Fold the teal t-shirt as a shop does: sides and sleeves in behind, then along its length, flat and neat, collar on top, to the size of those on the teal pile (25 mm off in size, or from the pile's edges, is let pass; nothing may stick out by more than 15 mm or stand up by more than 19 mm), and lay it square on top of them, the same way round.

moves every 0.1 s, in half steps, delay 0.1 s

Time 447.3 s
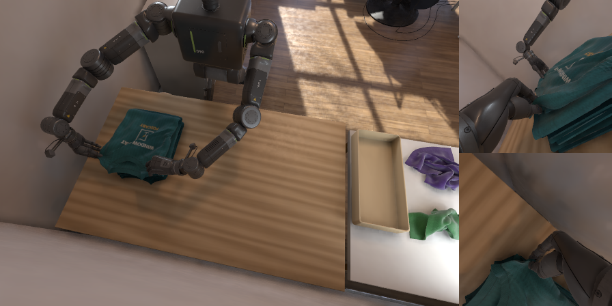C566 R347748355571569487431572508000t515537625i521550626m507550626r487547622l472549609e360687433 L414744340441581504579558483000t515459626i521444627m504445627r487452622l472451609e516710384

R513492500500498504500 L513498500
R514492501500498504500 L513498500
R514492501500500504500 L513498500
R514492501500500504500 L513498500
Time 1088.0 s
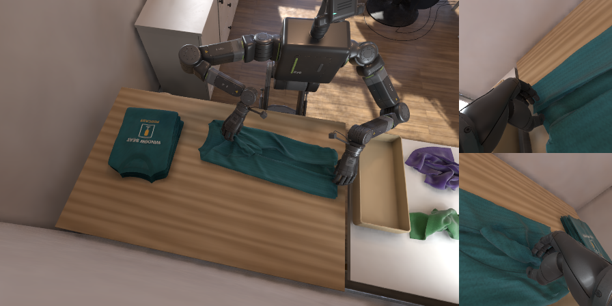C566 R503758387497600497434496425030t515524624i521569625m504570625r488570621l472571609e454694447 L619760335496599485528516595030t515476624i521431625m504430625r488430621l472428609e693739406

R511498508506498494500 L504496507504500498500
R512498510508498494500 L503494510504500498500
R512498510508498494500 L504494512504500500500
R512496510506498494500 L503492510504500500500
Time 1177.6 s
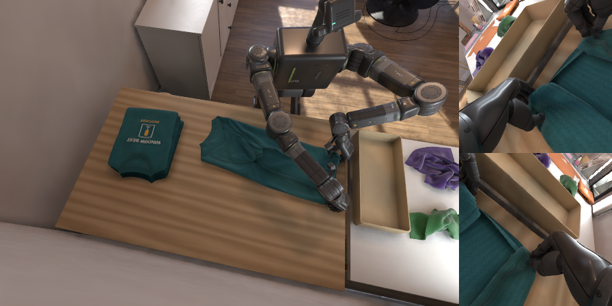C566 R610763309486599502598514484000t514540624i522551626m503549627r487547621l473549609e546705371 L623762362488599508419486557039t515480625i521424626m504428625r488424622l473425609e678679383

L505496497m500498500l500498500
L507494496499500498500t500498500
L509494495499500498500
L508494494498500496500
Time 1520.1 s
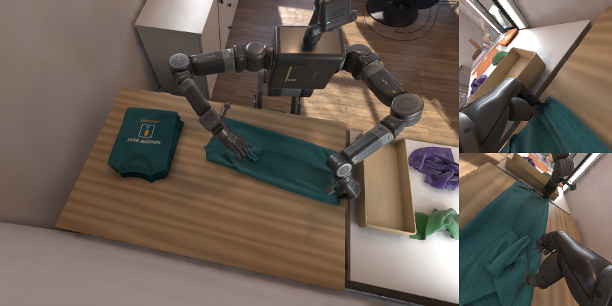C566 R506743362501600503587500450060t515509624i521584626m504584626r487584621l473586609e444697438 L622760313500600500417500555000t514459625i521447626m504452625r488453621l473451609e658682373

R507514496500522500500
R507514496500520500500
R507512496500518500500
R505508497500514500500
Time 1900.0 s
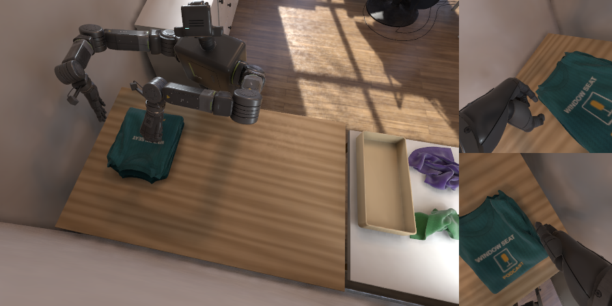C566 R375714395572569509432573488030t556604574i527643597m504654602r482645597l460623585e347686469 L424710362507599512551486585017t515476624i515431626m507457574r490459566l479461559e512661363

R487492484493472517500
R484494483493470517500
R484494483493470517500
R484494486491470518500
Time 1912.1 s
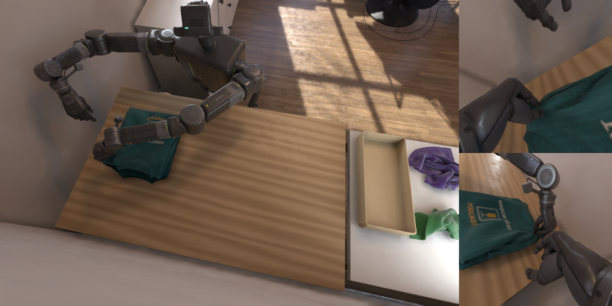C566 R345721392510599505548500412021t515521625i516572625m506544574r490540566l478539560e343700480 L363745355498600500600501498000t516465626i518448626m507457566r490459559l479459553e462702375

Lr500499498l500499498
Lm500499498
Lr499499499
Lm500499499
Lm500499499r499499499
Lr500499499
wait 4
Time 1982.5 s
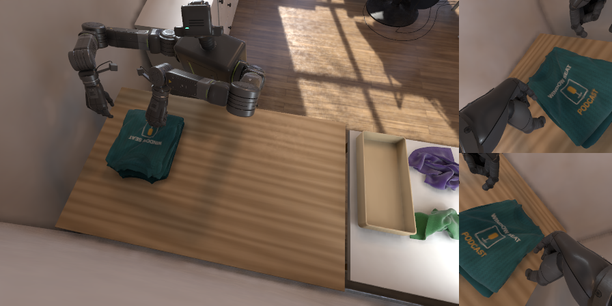C566 R370713393499599514509514401024t515520625i516574626m506544574r490541566l479539559e345690479 L426713381507599511552487584025t515481624i515425625m507457574r490460566l478461560e509656366

Re504496503
hold
hold
hold
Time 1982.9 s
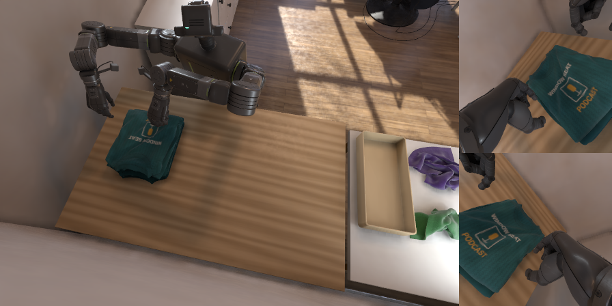C566 R370713393499599514508514401024t515520625i516574626m506544574r490541566l479539559e345689479 L427713382507599512551486585025t515481624i515425625m507457574r490460566l478461560e510656367

hold
R505496502
hold
R503496501
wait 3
R506502508497500499500 L503502510
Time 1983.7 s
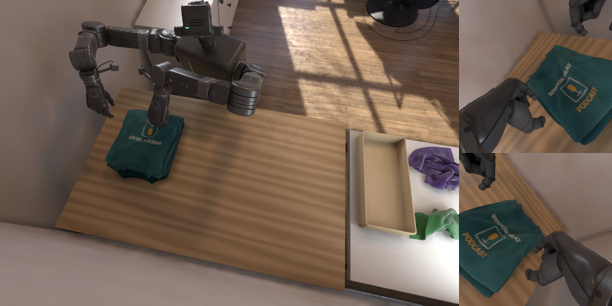C566 R371712393499599514508514401024t515520625i516574626m506544574r490541566l479539559e345688479 L427713382507599512551486585025t515481624i515425625m507457574r490460566l478461560e510655367

R508506516496500500500 L505506518497500504500
R508508523495500498500 L506508524496500505500
R509510525495500498500 L507510526496500505500
R510514524495500498500 L507514526496498505500
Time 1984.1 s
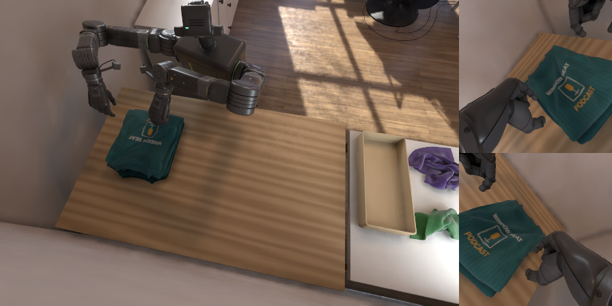C566 R371714396499599512508512401024t515520625i516574626m506544574r490541566l479539559e344690483 L427714385506599510552488585025t515481624i515425625m507457574r490460566l478461560e509655367

R510516524495498498500 L507516526496498505500
R510518527492498498500 L506518528494500506500
R510520528492500498500 L506520528494500506500
R510522528492500498500 L507522530494498506500
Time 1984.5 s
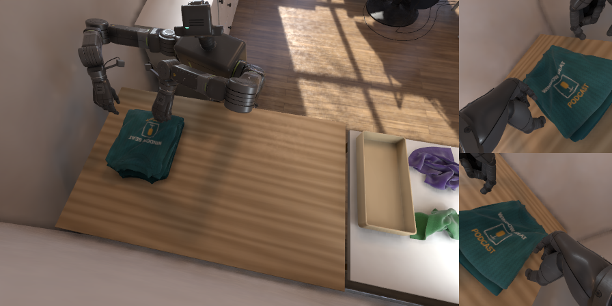C566 R373718401501600507509506401024t515520625i516574626m506544574r490541566l479539559e344694491 L428718390502600506551494586025t515481624i515425625m507457574r490460566l478461560e507654369

R511524526492500498500 L506524528494500506500
R511526526492500498500 L506526528492500506500
R511528526490498498500 L505528527492498506500e474490519
R510528524490498498500 L504528525494498506500
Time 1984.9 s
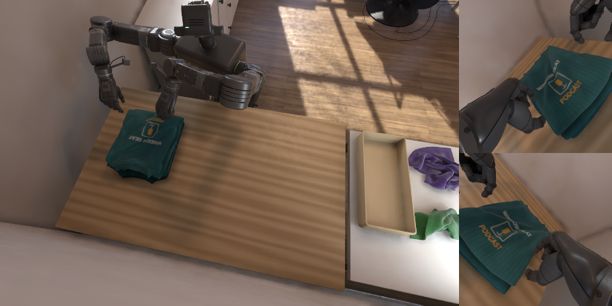C566 R375723407503600500509500400024t515520625i516574626m506544574r490541566l479539559e345698500 L428723396498600501551500586025t515481624i515425625m507457574r490460566l478461560e503653371

R509530522492500498500 L505530522494500506500
R509530518489500497500 L504530520492500506500
R511532517488500495500 L504532520491498509500
R511532517488498495500 L504534520489498510500
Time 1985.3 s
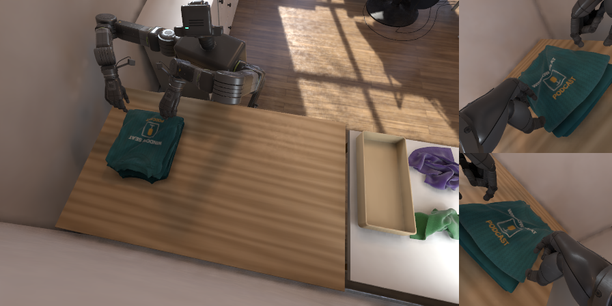C566 R377731411505600491510491401024t515520625i516574626m506544574r490541566l479539559e348703513 L429731401492600495550508586025t515481624i515425625m507457574r490460566l478461560e495652375

R510532515489498497500 L502534517489498510500
R508534511487500498500 L502534512491498509500
R506534508489500497500 L503534510492498506500e455520510
R505530504492500498500 L503532505494498506500e460536492
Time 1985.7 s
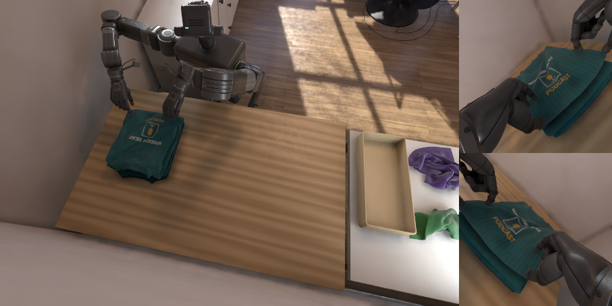C566 R379738414508598484510483402024t515520625i516574626m506544574r490541566l479539559e351705519 L428738404486598488548517586025t515481624i515425625m507457574r490460566l478461560e488653378

R503528501496500497500 L503528501e469546480
R502526499 L504526498e476546481
R502524499 L502524499e481538485
R502520499 L502520499e484532491
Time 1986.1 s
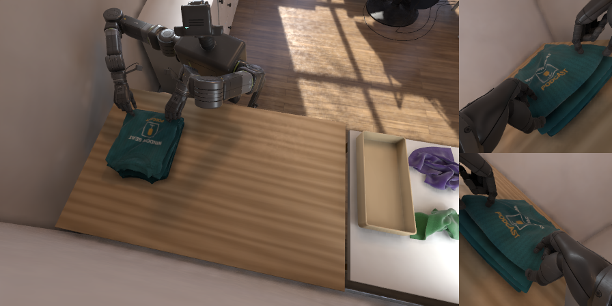C566 R379744414510598480510480403024t515520625i516574626m506544574r490541566l479539559e352706522 L429744405484598485547520586025t515481624i515425625m507457574r490460566l478461560e481662375

R502516499 L502518499e486528491
R502508499 L502510499e492518493
hold
Ri499500499
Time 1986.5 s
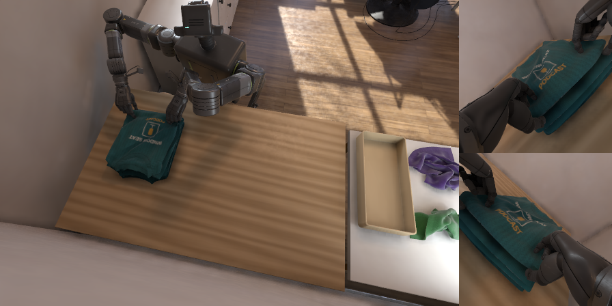C566 R379748414509598480510479403024t515520625i516575626m506544574r490541566l479539559e352706522 L428748405484598485547520586025t515481624i515425625m507457574r490460566l478461560e478667373

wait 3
R502498499i500499500 Li499501500
R501500497
L502500499
hold
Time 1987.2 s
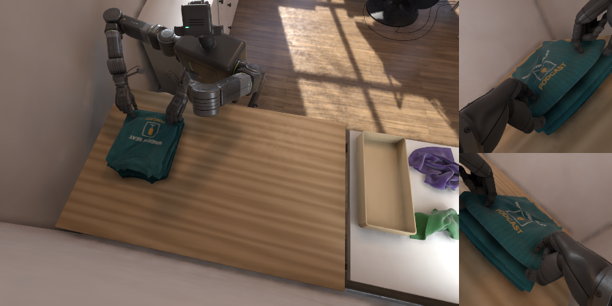C566 R379748414509598480510479403024t515520625i515574625m506544574r490541566l479539559e352706522 L428748405484598485547521586025t515481624i515426625m507457574r490460566l478461560e479667373

hold
Li500501500
Ri500500501
hold
Li501500500
hold
Rt500506500i500493500 Lt500495500i500506500
Li500505500
Rt500506500i500492500 Lt500495500i500505500
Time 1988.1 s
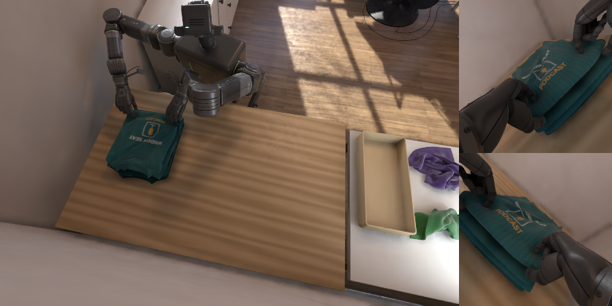C566 R379748414509598480510479403020t515522625i515572626m506544574r490541566l479539559e352706522 L428748404484598485547520586022t515479624i515428626m507457574r490460566l478461560e479667373

Rt499505500i500492500 Lt500496500i500506500
Rt500505500i501492499 Lt500496500i500506500
Rt500505500i501491499 Lt500496500i500507500
Rt500505500i501491499 Lt500496500i500507499
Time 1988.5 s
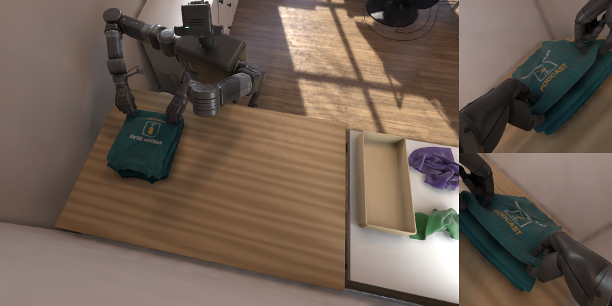C566 R379748413509598480510479403009t515529625i515563626m506544574r490541566l479539559e352706522 L428748404484598485547521586014t515473624i515433626m507457574r490460566l478461560e478667373

Rt500505500 Lt500495500i501508499
Rt500506499i501492499 Lt500495500i501508499
Rt500506499i501492499 Lt500495500
Rt499506499i500497499 Lt500495500i501507500
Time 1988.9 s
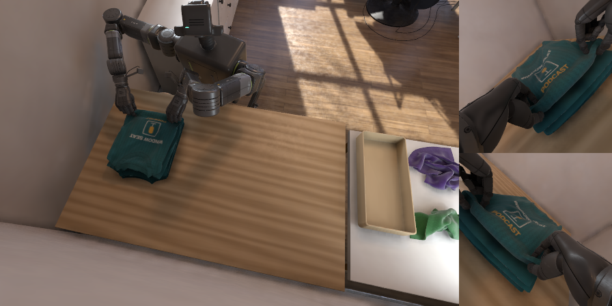C566 R379748413509598480510479403003t515533625i516560626m506544574r490541566l479539559e352706522 L428748404484598485547521586008t515470625i515438626m507457574r490460566l478461560e479667373

Lt500494500i501507500
Rt500506500 Lt499493499i500503499
Lt499493499
Rt500506499 Lt499492499
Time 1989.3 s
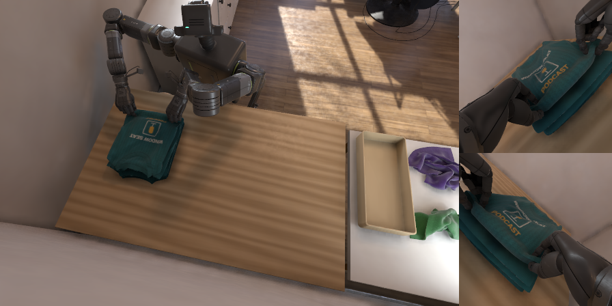C566 R379748414509598480510479403001t515537625i515561626m506544574r490541566l479539559e352706522 L428748404484598485547521586003t516465625i515438627m507456574r490460566l478461560e479667373

Rt500508499
Rt500508499 Lt499494499
Rt500506499i501495499 Lt499493499
Rt501508497i502490497m500500499r500500499l500500499 Lt499493499
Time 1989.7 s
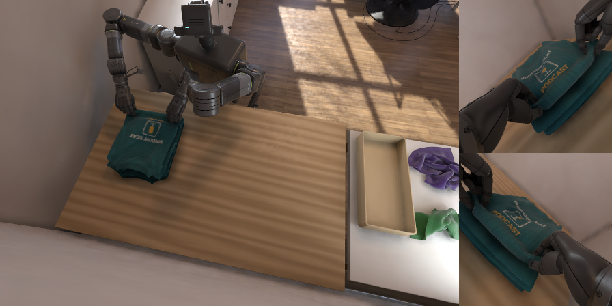C566 R379748414509598480510479403000t515539626i515562627m506544574r490541566l479539559e352706522 L428748404484598485547521586000t516461625i515437626m507456574r490460566l478461560e478667373

Rt501511496i502486496m500500497r500500497l501500497 Lt499493499
Lt499496499i501506499
Rm500500497r500500497l501501497 Lt500493497i502511497m500500499r500500499l500500499
Rm500500497r500500497l501500497 Lt500490496i502514496m500500497r500500497l501500497
Rm500500497l500500498 Li502514496
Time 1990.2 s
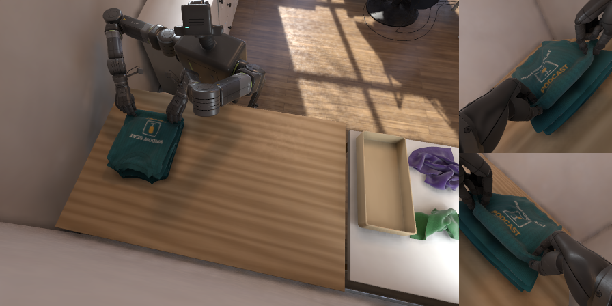C566 R379748414509598480510479403000t515540625i515560626m506544571r490541562l479539556e352706522 L428748404484598485547521586000t516459625i515438626m507456574r490460565l478461559e479667373

Rm500500497r499500497l500500498 Lm500500497r500500497l501499497
Rm500500497l500500498 Lm500500497r500500497l501499497
Rm500500497r500501497l500501498 Lm500500497
Rm500500497 Lm500500497r500500497l500500498
Rm500500497r500501498l500501499 Lm500500497l500500498
Rm500500497r499501498l500501499 Lm500500497r500499497l500500498
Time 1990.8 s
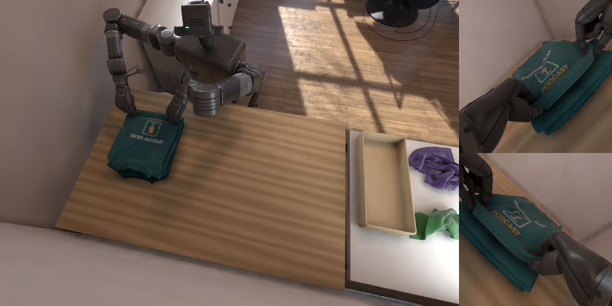C566 R379748414509598480510479403000t515540625i515560626m507544566r490541558l479540552e352706522 L428748404484598485547521586000t516459625i515438626m507456569r490460560l479460554e479667373

Rm500501498 Lm500500497l500499498
Rr500501499l500501499 Lm500500497
Rr500501499 Lm500500497r499499499
Lm500499498l500499499
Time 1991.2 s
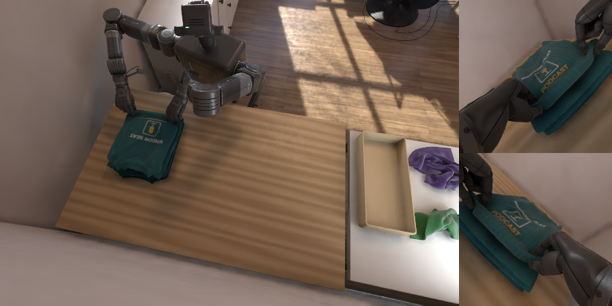C566 R379748414509598480510479403000t515540625i515560626m507545563r490542556l478541551e352706522 L428748404484598485547521586000t516459625i515438626m507456565r490459557l479459552e479667373

Lr500499499
Lr500499499
hold
Lr500499499
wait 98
R504498503 L501498502e497512495
R505496504 L502496504e498514492
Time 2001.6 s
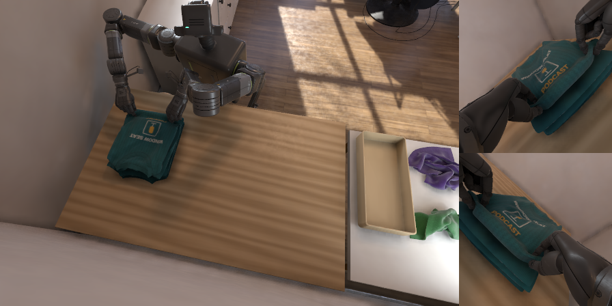C566 R379748414509598480510479403000t515540625i515560626m507545563r490543556l478542551e352706522 L428748404484598485547521586000t516459625i515439626m507455563r490457556l478459551e479667373

R503494505503500501500 L503494505502500499500e499518489
R504494507 L504494507504500498500e501518488
R505494509503498501500 L504494507e499520489
R505494509503498501500 L504496507502500499500e497520490
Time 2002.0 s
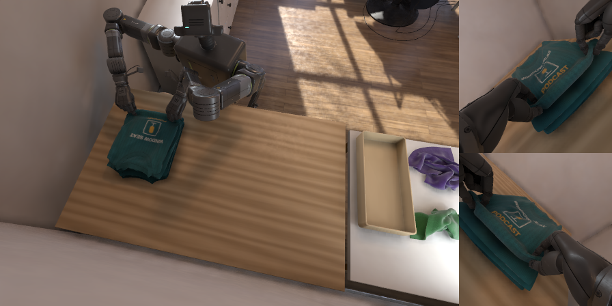C566 R379748415509598481510481402000t515540625i515560626m507545563r490543556l478542551e352706523 L428747406485598487547519586000t516459625i515439626m507455563r490457556l478459551e479671371

R505494509503500501500 L503494510502500499500e495520491
R506496511503500501500 L503498510504500498500e494522494
R506496511503500501500 L503498510e494522492
R506498511504500500500 L504498512502500499500e491520496
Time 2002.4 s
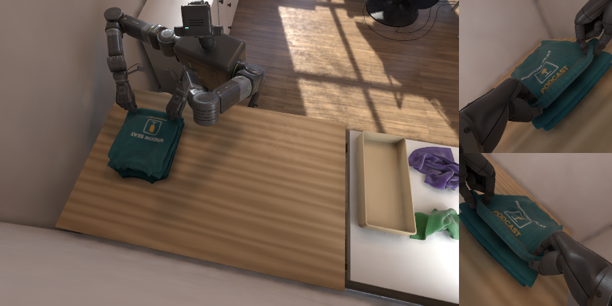C566 R380747417509598483510482402000t515540625i515560626m507545563r490543556l478542551e353706524 L429747407486598488547517587000t516459625i515439626m507455563r490457556l478459551e478675369

R506498511 L504498512502500499500e491522496
R504500512503500501500 L504500512e492522493
R504500512503500501500 L505500509502500499500
R505500509 L505500509
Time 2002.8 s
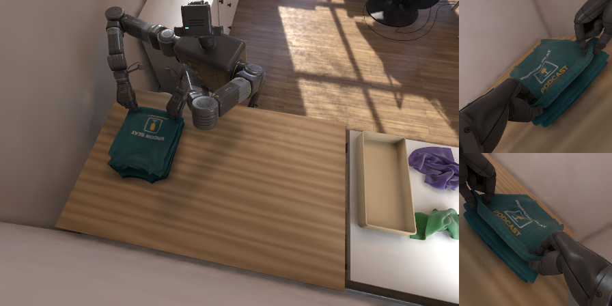C566 R380747419509599485510485402000t515540625i515560626m507545563r490543556l478542551e354706525 L429747409487599490547515587000t516459625i515439626m507455563r490457556l478459551e476680368

R504500507503500501500 L502500508502500499500
R504500507 L501500506
L502500504
hold
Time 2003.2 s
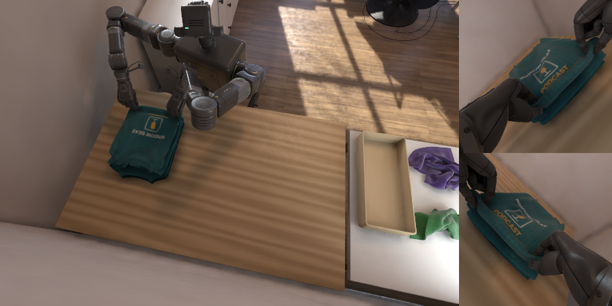C566 R380747421508599487510486402000t515540625i515560626m507545563r490543556l478542551e354706526 L429747411487599491547514587000t516459625i515439626m507455563r490457556l478459551e475681368

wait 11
Rr500501500 Li502511497
Rt500502498i501494498m500500502r500500503l500499501 Lt499498498i501506498m500500502r500501502l500501501
Rt500491499i500504499m500498507r500499504l501498506 Lt499510500i500497499m499501507r500502507l501502505
Rt500485499i500509499m500499506r500499506l501498505 Lt499516499i500492499m499501509r500502506l501502508
Rt500485500i499510500m500499508r500499504l501499507 Lt499515499i500491499r500501507
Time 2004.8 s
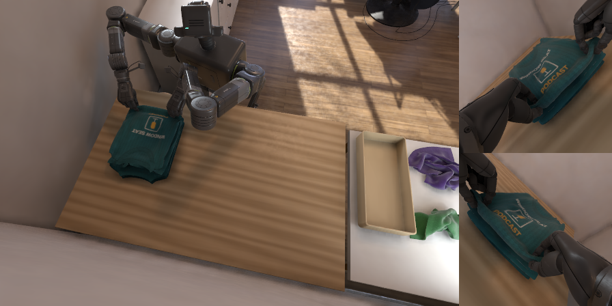C566 R380747421508599487510486402003t515535624i516562626m507544567r490542559l478540554e354706527 L429747411487599491547514587003t516465625i515437626m506456567r490459560l479460554e475681368

Rt500490500i499508500 Li499493500m500500505r500501505
Rt500497500i499503500m500499504r500500502l500500502 Lt500503500i500497500m500500502r500500502l500500502
Ri500500499m499500502r500500502l500500501 Li499500500m500500502r500500501
Ri500499500r500500502 Li500501500
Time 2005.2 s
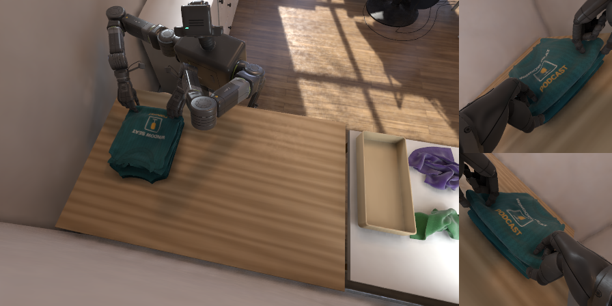C566 R380747421509599487510486401018t515524624i515570625m507543574r490541563l479539559e354706527 L429747411487599491547514587019t515476624i515430625m506456574r490460565l479461559e475681368

Rr500500502
hold
R503496501r500499501 L503498501
Rr500499501
L503496501
R503498501
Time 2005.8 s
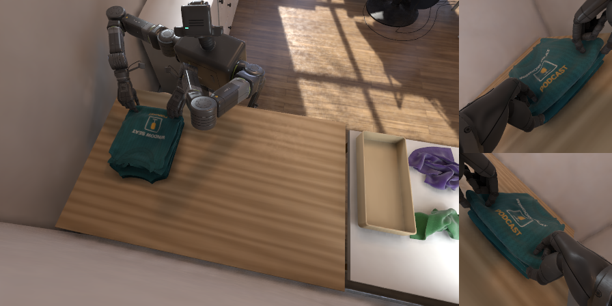C566 R380747421509599487510486401018t515524624i515570625m506543574r490541565l479539559e355706527 L429747411487599491547514587018t515476624i515430625m506456574r490460566l479461560e475681368

R504498503503500501500 L503498501504502500500
R502496504507500501500 L502498504506502499500
R503496505507498501500 L503498505507500496500
R504496507507498501500 L504498507507500496500
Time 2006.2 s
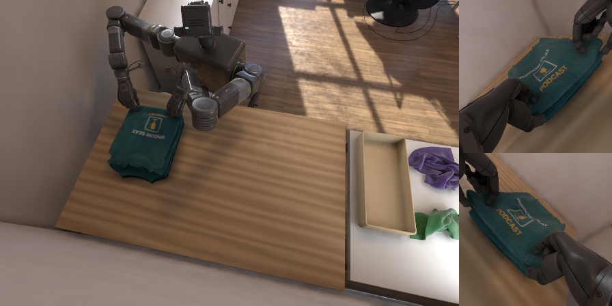C566 R381747422508599489511489401018t515524624i515570625m506543574r490540566l479539559e354706526 L430747412488599493548512587018t515476624i515430625m506456574r490460566l479461560e476681367

R505498509507500501500 L503496510507500496500
R504496507507500501500 L503496510505500497500
R504496507507500501500 L503498510505500497500
R505496509507500501500 L503498510507502496500
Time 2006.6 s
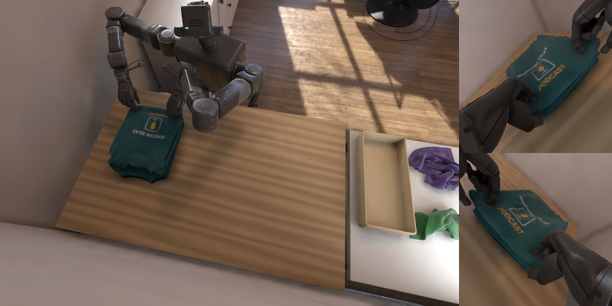C566 R381747424508600495511494401018t515524624i515570626m506543574r490540566l479539559e354706525 L430747414491600498548506587018t515476624i515430625m506456574r490460566l479461560e476682367

R505498509505500502500 L505498509507502496500
R505498509505500502500 L505498509505500497500
R506498511507500501500i500499500 L503498510505500497500i500502500
R506498511507498501500 L504498512505500497500
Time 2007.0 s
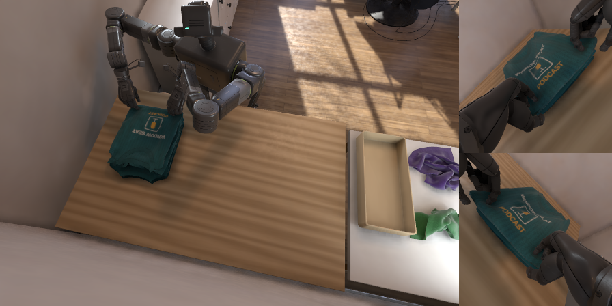C566 R381747426507600499511498401018t515524624i515570626m506543574r490540566l479539559e353705525 L430747416493600502549501587018t515476624i515430625m506456574r490460566l479461560e477683366

R506498511507498501500 L504498512505500497500e497492506
R504498512507500501500 L504498512505500497500e499480507
R505496509505500502500 L505498509505502497500e503482505
R504496507505500502500i500498499 L504498507505502497500i499502500e504486503
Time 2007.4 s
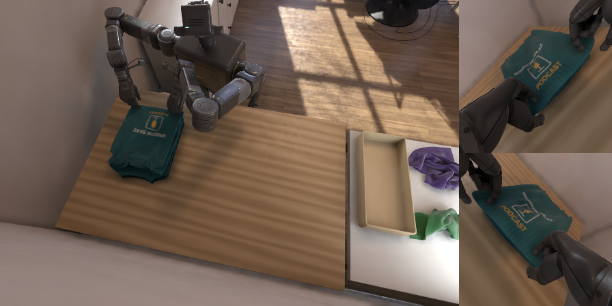C566 R382747428507600505512504401018t515524624i515570626m506543574r490540566l479539559e353705524 L431746419496600507549496587018t515476624i515430625m506456574r490460566l479461560e477680367

R503496501505500502500 L503496501504500498500
R502494499i500499500 L502494499504500498500
R502488499503500501500 L502488499
R503484501i500501500 L502484499501500497500i500501500
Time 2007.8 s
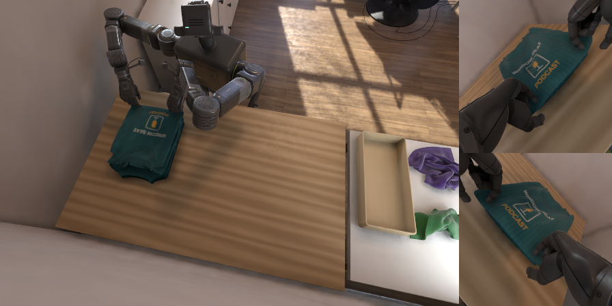C566 R382746429506600508512507401017t515524624i515569625m506543574r490540566l479539559e352705523 L431746419497600509549493587017t515476624i514431626m506456574r490460566l479461560e477679367

R503478501501500502500 L502480499e503480505
R502474499 L502476499i500499500e511466508
R503470496501500502500 L502470499502500499500e513464511
R503474496 L502474499i500499500e511474508
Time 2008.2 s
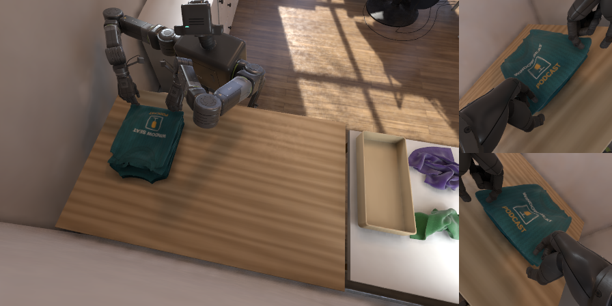C566 R382742429505600509512508401018t515524624i515570625m506543574r490540566l479539559e352704522 L431742419499600510549492587017t515476624i515431626m506456574r490460566l479461560e479675368

R501484497501500502500 L501484497e507482505
R503494501 Le502492504
L503498501
hold
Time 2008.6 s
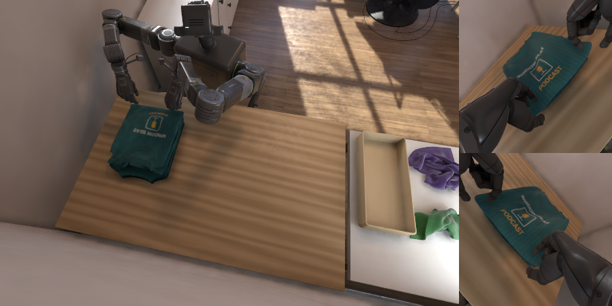C566 R382739428504599509512509401018t515524624i515570625m506544574r490540566l479539559e351704520 L431739419499599510549491587018t515476624i515431626m506456575r490460566l479461560e481671369

R501496497 L502496499
R500486491 L502486492499500498500
R497476486501500502500 L501476486
R495470482 L500472479501500497500
